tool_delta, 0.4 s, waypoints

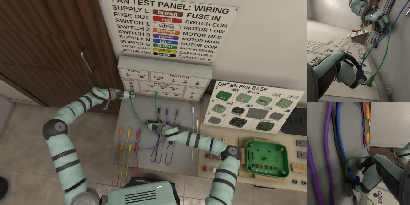R -8 1143 316, 1 76 64, -100 0 1, 10, tips 11 24 90, 15 56 92, 5 36 63. L -130 1053 451, 36 82 45, -93 34 13, 1, tips 17 -30 90, 17 -49 92, 5 -38 52. Base. Camera 1146, 0 93 36, 100 0 0

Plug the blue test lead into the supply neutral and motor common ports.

R491497485500500500501t508499501i500500500m500500500 L500500500500500500499t501491495i500509496m500500500 B500500500
